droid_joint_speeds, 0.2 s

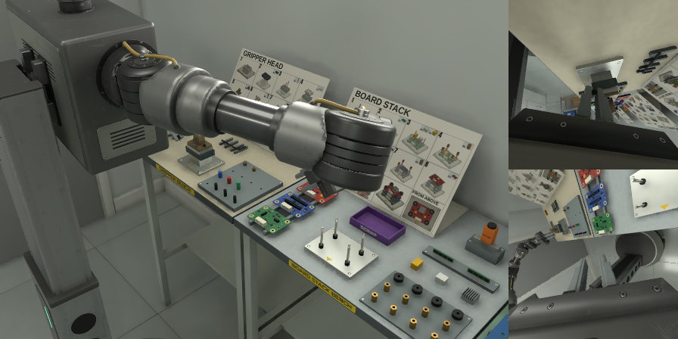R joints 95 74 -118 117 -38 24 -45, 397 -307 1107, 0 71 -71, 0 -71 -71, 22. L joints 58 68 -104 99 -22 17 7, 408 335 941, 14 -67 -73, 92 -18 34, 9. Torso joints 928. Base. Camera -270 -1026 1774, 49 68 -54, 80 -60 -1

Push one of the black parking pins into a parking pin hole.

[0.00, 0.01, 0.00, 0.02, 0.00, -0.01, 0.00, 0.80, 0.05, -0.25, 0.15, -0.72, -0.39, 0.66, 0.93, 1.00, 0.002, 0.000, 0.000, 0.00]
